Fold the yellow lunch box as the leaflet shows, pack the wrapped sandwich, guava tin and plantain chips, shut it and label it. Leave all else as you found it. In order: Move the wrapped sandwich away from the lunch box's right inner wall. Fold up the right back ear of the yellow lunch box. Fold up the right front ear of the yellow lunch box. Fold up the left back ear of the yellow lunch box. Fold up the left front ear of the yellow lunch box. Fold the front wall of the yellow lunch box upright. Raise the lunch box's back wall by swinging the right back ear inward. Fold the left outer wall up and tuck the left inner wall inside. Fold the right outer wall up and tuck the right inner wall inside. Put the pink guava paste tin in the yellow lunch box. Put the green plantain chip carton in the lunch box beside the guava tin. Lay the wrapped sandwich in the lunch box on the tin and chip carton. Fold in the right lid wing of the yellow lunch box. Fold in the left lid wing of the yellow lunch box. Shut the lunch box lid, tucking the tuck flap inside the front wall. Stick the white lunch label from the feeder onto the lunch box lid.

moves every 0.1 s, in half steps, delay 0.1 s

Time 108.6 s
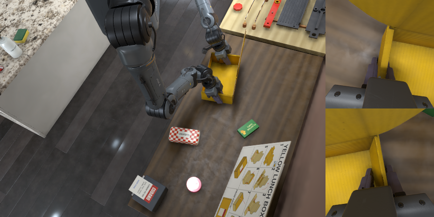C561 R524799411539591482470494405030e461703359 L542801470539592490472501404014e494687534

R495514482487498500500
R496518480485498502500
R495522482489500501495
R497528484
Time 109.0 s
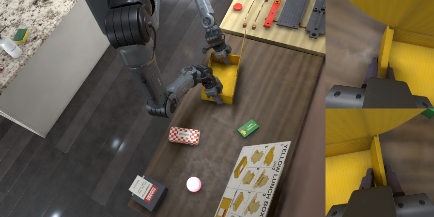C561 R524799410537590478471489405028e462703360 L542801470538592490472501404014e494687534

R498532487
R498534487
R498534487495498496495
hold
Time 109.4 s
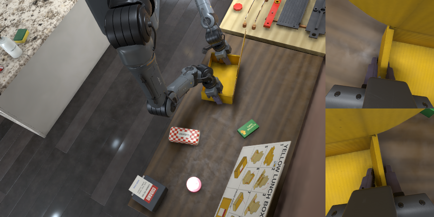C561 R524800410536591477470488405027e462703361 L542801470538592490472501404014e494687534

R499532489495496494505
hold
hold
R500532492498496493515
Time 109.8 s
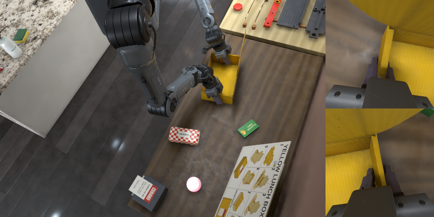C561 R524800410535591477470488405027e462703361 L542801470538592490472501404014e494687534

R504532495500496492500
R504534499503496490500
R504532499503498490500
R504528501
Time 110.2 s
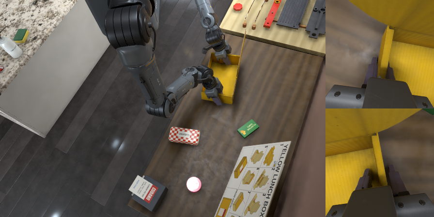C561 R524801411536591482470493405041e461703360 L542801470538592490472501404014e494687535

R504528499
hold
hold
R502518494496500492486
R500508492
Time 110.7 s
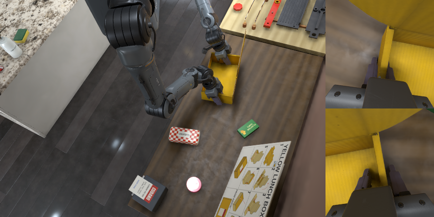C561 R524801411537591483471494405042e460703360 L542801470538592490472501404014e494687534

R500504487
R498504485494500494500
R497506489
R499506491497500497490
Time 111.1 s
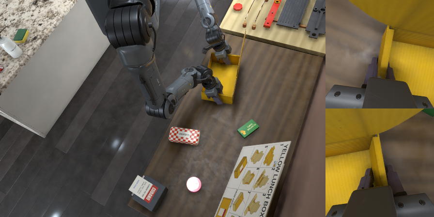C561 R524800410538590480470492405028e461703359 L542801470538592490472501404014e494687534

R498508493497498497490
R499508496497498497490
R499508497497498497490
R500508500497498497492
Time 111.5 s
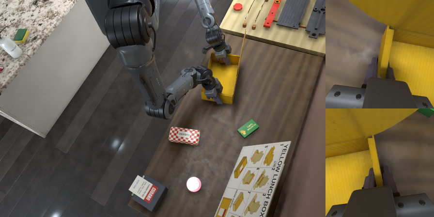C561 R524800409538590481470493405015e460703359 L542801470538592490472501404014e494687534

R500508500496498499492
R500508500494498498492
hold
hold
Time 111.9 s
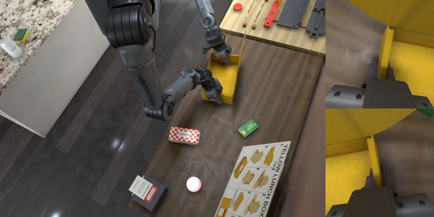C561 R524800409539590484471495404014e459703357 L542801470538592490472501404014e494687534

R499510496485500502505
R498512493482502503500
R498518493482502503500
R498524493
